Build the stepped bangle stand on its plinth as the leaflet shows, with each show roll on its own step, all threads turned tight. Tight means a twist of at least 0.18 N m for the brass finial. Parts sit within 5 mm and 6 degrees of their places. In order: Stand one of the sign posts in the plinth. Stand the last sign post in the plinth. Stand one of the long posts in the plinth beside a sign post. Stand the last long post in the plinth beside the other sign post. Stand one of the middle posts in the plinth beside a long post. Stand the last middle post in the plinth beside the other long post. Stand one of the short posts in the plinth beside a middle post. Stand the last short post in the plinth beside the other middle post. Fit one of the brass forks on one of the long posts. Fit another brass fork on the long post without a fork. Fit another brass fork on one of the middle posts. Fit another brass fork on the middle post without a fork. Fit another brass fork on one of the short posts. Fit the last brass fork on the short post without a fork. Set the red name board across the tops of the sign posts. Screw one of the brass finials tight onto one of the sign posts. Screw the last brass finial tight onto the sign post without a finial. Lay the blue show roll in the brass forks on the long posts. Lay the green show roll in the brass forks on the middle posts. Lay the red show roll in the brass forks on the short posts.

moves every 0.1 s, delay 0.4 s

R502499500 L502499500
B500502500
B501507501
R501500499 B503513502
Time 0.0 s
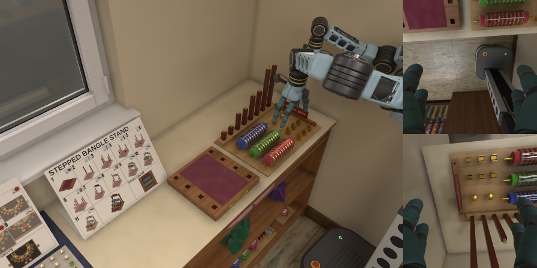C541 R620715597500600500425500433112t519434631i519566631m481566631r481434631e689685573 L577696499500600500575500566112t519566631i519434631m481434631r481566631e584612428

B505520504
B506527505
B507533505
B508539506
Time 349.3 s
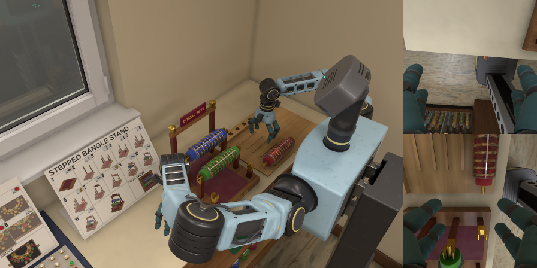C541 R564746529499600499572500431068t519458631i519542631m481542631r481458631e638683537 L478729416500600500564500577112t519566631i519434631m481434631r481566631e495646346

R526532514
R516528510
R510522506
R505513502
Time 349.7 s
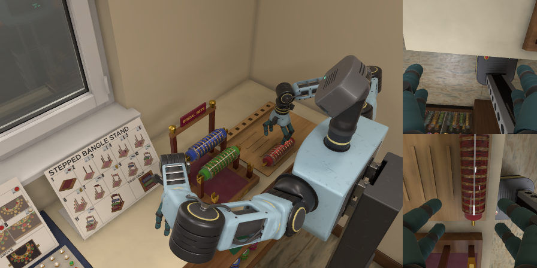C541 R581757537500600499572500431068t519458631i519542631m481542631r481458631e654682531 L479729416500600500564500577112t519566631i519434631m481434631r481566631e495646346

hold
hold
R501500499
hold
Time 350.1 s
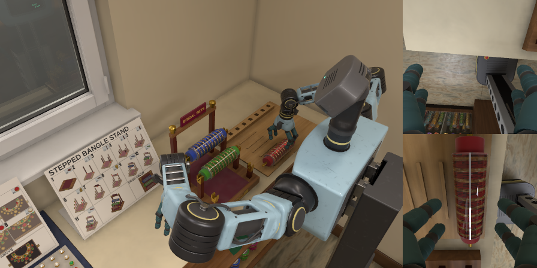C541 R587766541500600499572499431068t519458631i519542631m481542631r481458631e657683529 L478729416500600500564500577112t519566631i519434631m481434631r481566631e495646346

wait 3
R500499499
hold
hold
R500510498
R500521498
R500531498
R499533499
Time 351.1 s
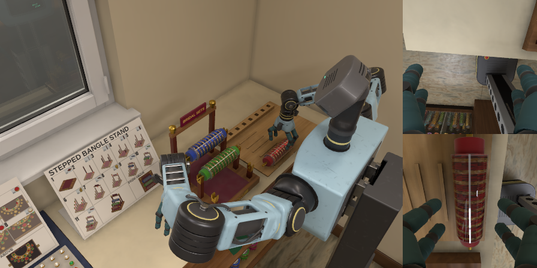C541 R587767541500600500572500431068t519458631i519542631m481542631r481458631e657683529 L478729416500600500564500577112t519566631i519434631m481434631r481566631e495646346

R500530499
R500524499
R501514499
hold
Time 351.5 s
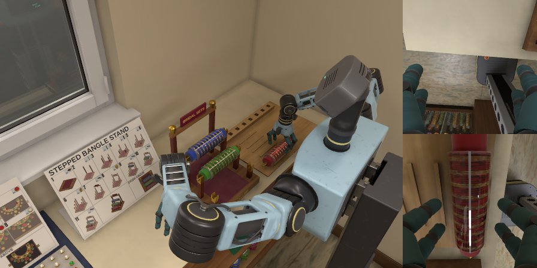C541 R587774540500600499572499431068t519458631i519542631m481542631r481458631e655685530 L478729416500600500564500577112t519566631i519434631m481434631r481566631e495646346

hold
hold
Rt500507500i500494500m500494500r500506500
Rt500503500i500497500m500497500r500504500
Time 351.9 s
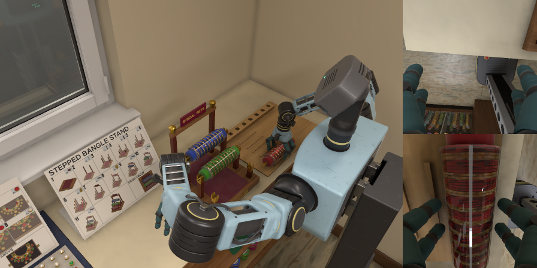C541 R587782540500600500572499431068t519458631i519542631m481542631r481458631e652688532 L478729416500600500564500577112t519566631i519434631m481434631r481566631e495646346

Rt500510500i500485499m500485499r500516499
Rt500505500i500495500m500495500r500505500
Rt500505500i500499500m500499500r500500501
Rt500508499i500487498m500487498r500513498
Rt500516497i500473494m500473494r500527494
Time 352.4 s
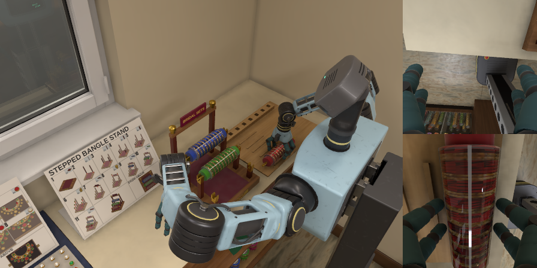C541 R587782540500600500572500431061t519462631i519539631m481539631r481461631e652688532 L478729416500600500564500577112t519566631i519434631m481434631r481566631e495646346

Rt500524494i500462488m500463488r500537488
R500498499
R500492499i500464488
R500484499
R501474499
R501464499
R501455499
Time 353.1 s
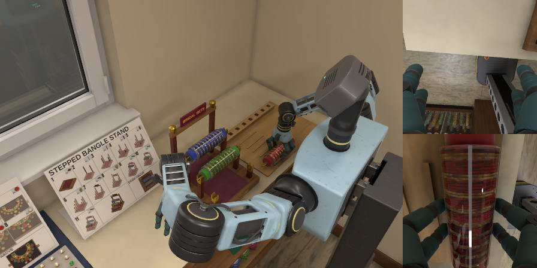C541 R587782540500600500572500431053t519466630i519535631m481535631r481466631e652688532 L478729416500600500564500577112t519566631i519434631m481434631r481566631e495646346

R499447498
R496441495
R491439489
R481449476500501500500
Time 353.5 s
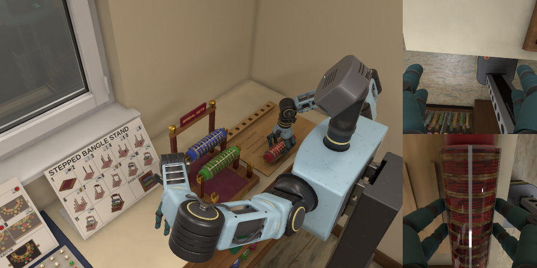C541 R587775540500600500572500431053t519466630i519535631m481535631r481466631e654685530 L478729416500600500564500577112t519566631i519434631m481434631r481566631e495646346

R469464462e478500514
R460480451e462505519
R455491447501500501500e451508521
R454498445503500503500e447508520
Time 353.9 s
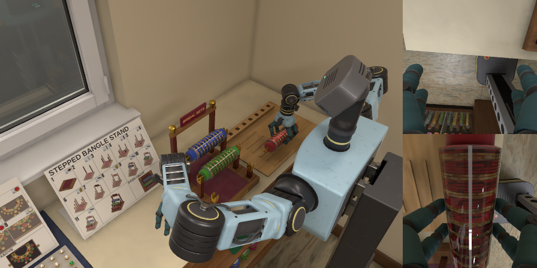C541 R585757539500600500572500431053t519466630i519535631m481535631r481466631e659681528 L479729416500600500564500577112t519566631i519434631m481434631r481566631e495646346

R455502445506500506500e444511516
R456505445509500511500e443512511
R456508446512500514500
R457510447515499517500
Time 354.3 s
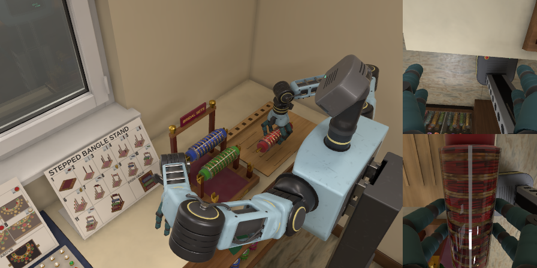C541 R573748526500600501571501430053t519466630i519535631m481535631r481466631e649682533 L478729416500600500564500577112t519566631i519434631m481434631r481566631e495646346

R457510448516499518500
R458510450515499518500
R460510452514500517500
R464509457511500514500
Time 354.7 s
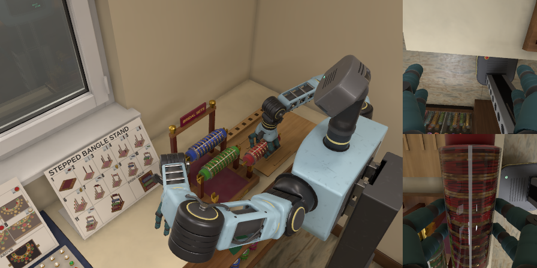C541 R557750508491599511571514431053t519466630i519535631m481535631r481466631e629686538 L478729416500600500564500577112t519566631i519434631m481434631r481566631e495646346

R469507463508500510500e448516476
R476505473504499506500
R483503481502499504500
R491502489
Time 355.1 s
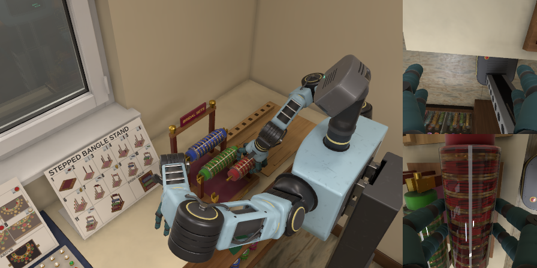C541 R542754493473592529566540436053t519466630i519535631m481535631r481466631e606695535 L478729416500600500564500577112t519566631i519434631m481434631r481566631e495646346

hold
hold
hold
hold
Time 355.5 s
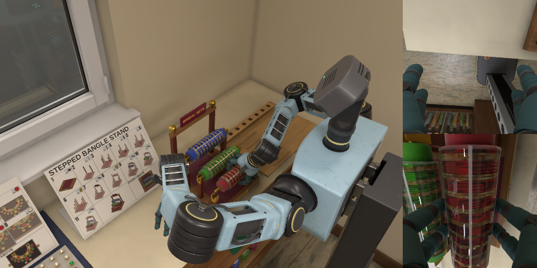C541 R532756482465587535562550440053t519466630i519535631m481535631r481466631e591699528 L478729415500600500564500577112t519566631i519434631m481434631r481566631e495646346

hold
hold
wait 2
R501503501
R499508502
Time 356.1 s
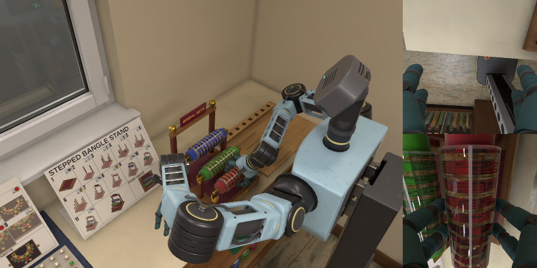C541 R531756481464586535562550440053t519466630i519535631m481535631r481466631e589700527 L478729415500600500564500577112t519566631i519434631m481434631r481566631e495646346

R498512503
R498514503
R500515502
R501516501
R502515500
R501513500
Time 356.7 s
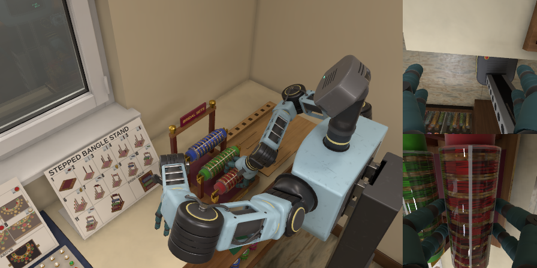C541 R530759482464586535562550440053t519466630i519535631m481535631r481466631e590701527 L478729415500600500564500577112t519566631i519434631m481434631r481566631e495646346

R502508500
hold
hold
hold
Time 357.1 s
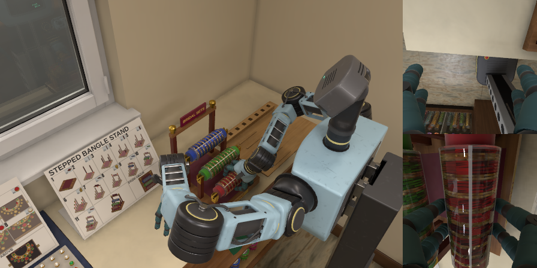C541 R530765482464586535562550440053t519466630i519535631m481535631r481466631e590703526 L478729415500600500564500577112t519566631i519434631m481434631r481566631e495646346

R501500500t500517497i500472493m500472493r500528493
Rt500506500i500490499m500490499r500510499
Rt500499500i500501500m500501500r500499500
Rt500497500i500503500m500503500r500497500
Rt500495500i500505500m500505500r500495500
